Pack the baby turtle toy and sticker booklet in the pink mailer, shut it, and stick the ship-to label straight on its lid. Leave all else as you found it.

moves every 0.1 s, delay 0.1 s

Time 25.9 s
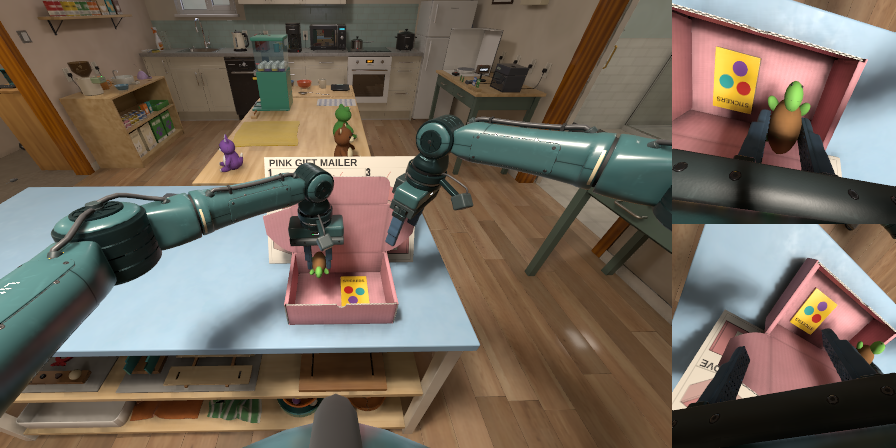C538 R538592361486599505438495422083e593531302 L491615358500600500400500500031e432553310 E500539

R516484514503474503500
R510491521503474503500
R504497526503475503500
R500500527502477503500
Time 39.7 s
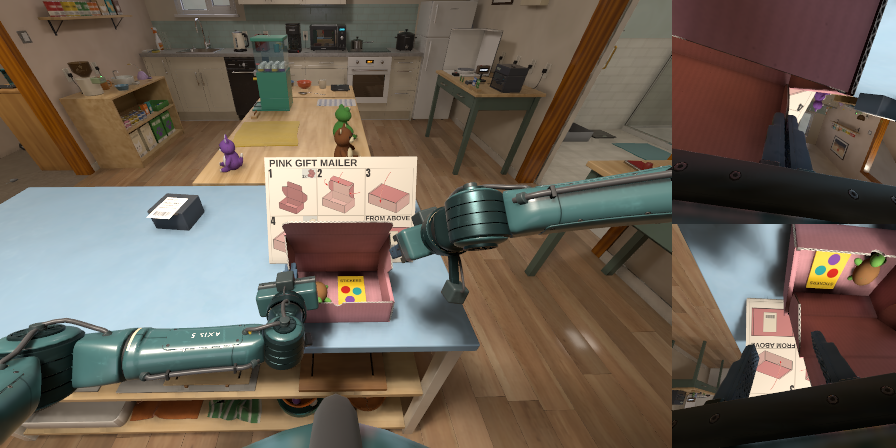C538 R537588345491581558406513467061e608518288 L477613355493527596401505491002e407584288 E500539

R503476511491472485500
R492476519491471486500
R483477525491471486500
R478478528492471486500
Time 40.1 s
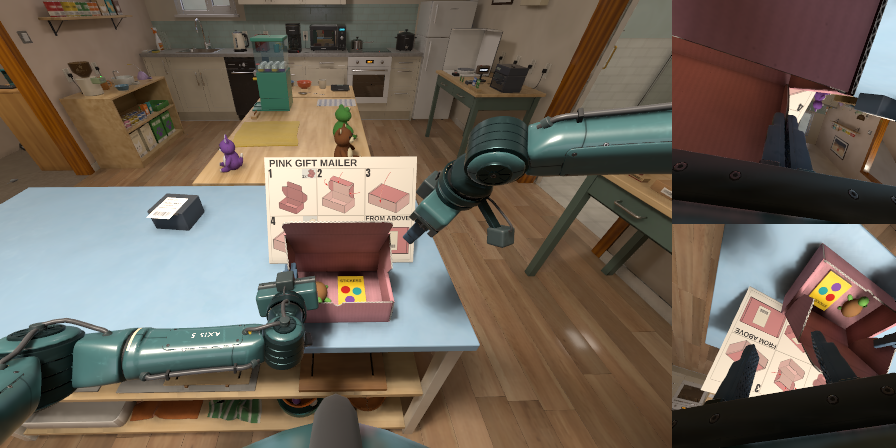C538 R539578349488590543431524431061e606511286 L476613355493527596401505491002e407584288 E500539

R471482526492473486500e455491527
R462487522493476488500e448494528
R451495516494479489500e442500527
R443502512495481491500e437506525
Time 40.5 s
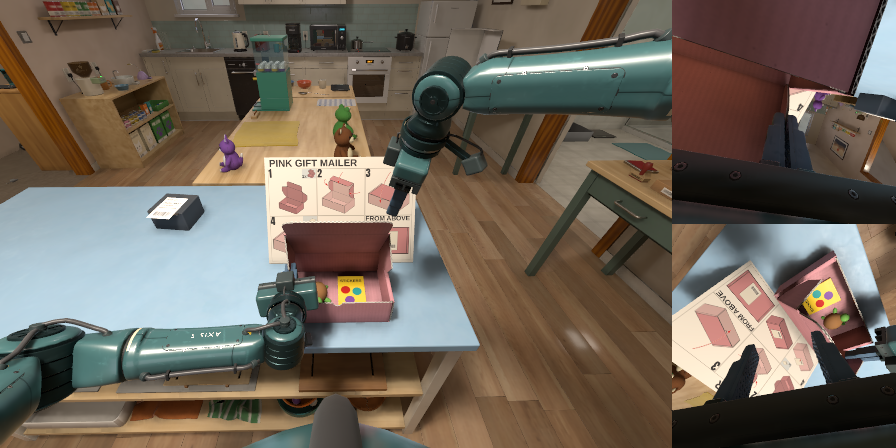C538 R527570360492596527468523408061e588508297 L477613355493527596401505491002e407584288 E500539

R438506509496484492500e433509520
R439507508497486493500e433512515
R444511502498490495500e441514509
R451516497499494497500e452515504
